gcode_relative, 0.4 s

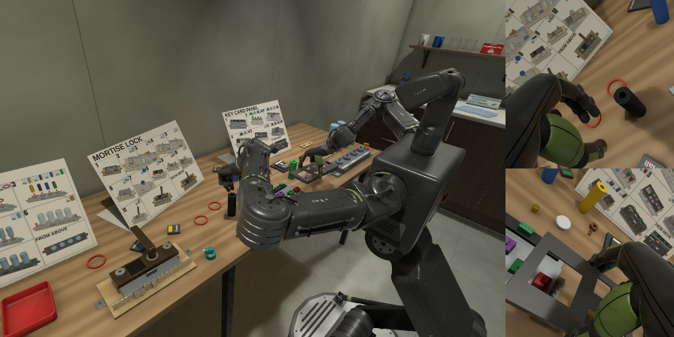R 406 -100 119, 0 0 -100, 100 -1 0, 87, tips 15 -3 125, 24 99 126, 6 99 125, -10 42 56, -22 42 51. L 458 300 165, 0 0 -100, -100 1 0, 28, tips 15 -25 125, 24 -68 125, 7 -68 125, -10 -40 66, -22 -39 59. Base. Camera -111 830 703, 59 -64 -50, -71 -70 7

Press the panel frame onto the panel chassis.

T1 G91 G1 X10.5 Y95.6 Z-7.0 A0.0 B0.0 C0.0 S71.9
T2 G91 G1 X-0.2 Y0.7 Z-0.1 A0.0 B0.0 C0.0 S27.5
